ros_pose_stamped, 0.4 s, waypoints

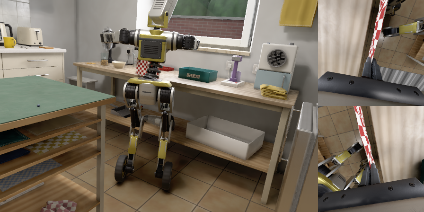R 280 26 925, 1 3 -100, 92 -39 0, 3. L 343 176 926, -1 -1 -100, -92 40 0, 3. Base. Camera -1658 -289 1121, 95 13 -28, 16 -98 8
right_pose: {position: {x: 0.2797, y: 0.0265, z: 0.9251}, orientation: {x: -0.834, y: -0.552, z: -0.013, w: 0.010}}
right_gripper: {position: 0.0030}
left_pose: {position: {x: 0.3434, y: 0.1760, z: 0.9262}, orientation: {x: 0.549, y: -0.836, z: 0.004, w: 0.007}}
left_gripper: {position: 0.0028}
base: {forward: 0.0000, left: 0.0000, turn_left: 0.000}

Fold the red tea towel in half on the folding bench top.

right_pose: {position: {x: 0.2798, y: 0.0264, z: 0.9176}, orientation: {x: -0.834, y: -0.552, z: -0.013, w: 0.010}}
right_gripper: {position: 0.0053}
left_pose: {position: {x: 0.3434, y: 0.1759, z: 0.9187}, orientation: {x: 0.549, y: -0.835, z: 0.004, w: 0.007}}
left_gripper: {position: 0.0030}
base: {forward: -0.0001, left: -0.0001, turn_left: 0.000}
